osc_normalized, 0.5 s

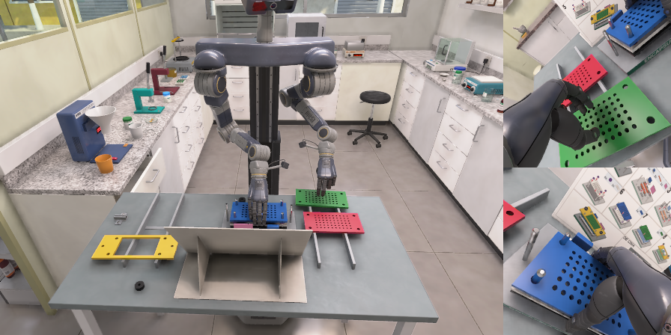R 336 -5 61, 4 0 -100, 100 -1 4, 96, tips 15 -13 122, 21 110 121, 4 107 125, -12 109 121, -28 102 104. L 202 239 77, 5 -1 -100, -99 10 -5, 33, tips 15 -23 125, 24 -72 125, 7 -70 125, -10 -40 66, -22 -39 59. Base. Camera 1283 -4 854, -85 -4 -52, -3 100 -2

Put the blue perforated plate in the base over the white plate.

[0.000, 0.000, 0.000, 0.000, 0.000, 0.000, -0.91, 0.000, 0.000, 0.000, 0.000, 0.000, 0.000, 0.000, 0.000, 0.000, 0.000, 0.000, 0.000, 0.000, 0.000, 0.000, 0.000, 0.000, 0.000, 0.000, 0.000, 0.000, -1.00, -0.003, 0.326, -0.117, -0.023, -0.318, -0.123, -0.019, -0.336, -0.099, -0.021, -0.550, 0.243, -0.062, -0.527, 0.159, 0.000, 0.000, 0.000]
